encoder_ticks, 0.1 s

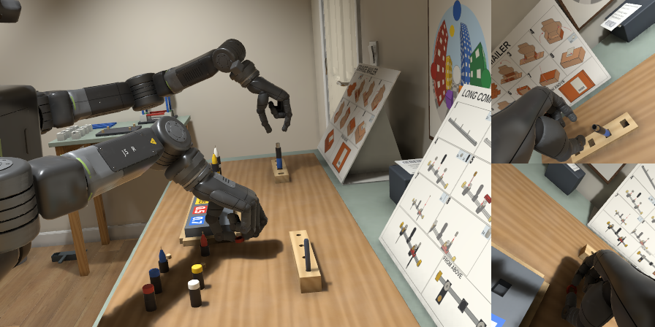R joints 88 48 -85 110 50 -74 67, 541 -179 26, 2 0 -100, 100 -1 2, 4, tips 18 32 106, 18 59 108, 6 44 69, -10 41 61, -21 40 56. L joints 96 46 -74 78 67 -74 32, 644 293 141, 0 0 -100, -100 0 0, 13, tips 15 -27 124, 15 -67 125, 7 -43 74, -10 -40 66, -21 -39 59. Torso joints 232. Base. Camera 581 -996 371, -2 97 -24, 100 0 -10
3048,2590,1078,3301,2618,1205,2813,4,18,32,106,18,59,108,6,44,69,-10,41,61,-21,40,56,3138,2571,1209,2940,2814,1204,2409,13,15,-27,124,15,-67,125,7,-43,74,-10,-40,66,-21,-39,59,232,0,0,2048

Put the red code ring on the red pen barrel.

3109,2576,1088,3308,2674,1161,2811,1,18,33,105,19,57,107,6,43,69,-10,41,61,-21,40,56,3140,2572,1210,2941,2815,1201,2409,13,15,-27,124,15,-66,125,7,-44,74,-10,-40,65,-21,-40,59,230,0,0,2048
